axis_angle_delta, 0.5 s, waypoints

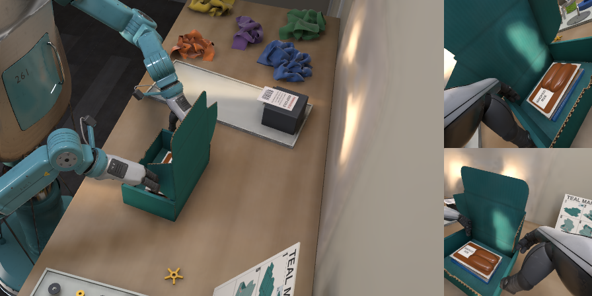R 485 -146 1000, 1 47 -88, 100 -2 0, 64, tips 15 6 124, 20 84 125, 4 87 125. L 515 85 927, 2 -6 -100, -94 35 -4, 79, tips 11 0 125, 21 -91 127, 5 -96 126. Base. Camera 838 -803 1883, -16 68 -72, 95 30 7

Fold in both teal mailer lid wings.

right position: 0.6 2.7 0.0; rotation: 1.00 -0.02 -0.02 4.6; thumb: 0.0 0.0 0.0; index: 0.2 0.1 0.0; middle: 0.0 0.1 0.0
left position: 0.1 -0.1 0.0; rotation: -0.04 0.12 0.99 0.6; gripper: 7.4; thumb: 0.4 -0.3 0.1; index: 0.0 0.0 0.0; middle: -0.1 0.2 0.0
base: 0.0 0.0 0.0
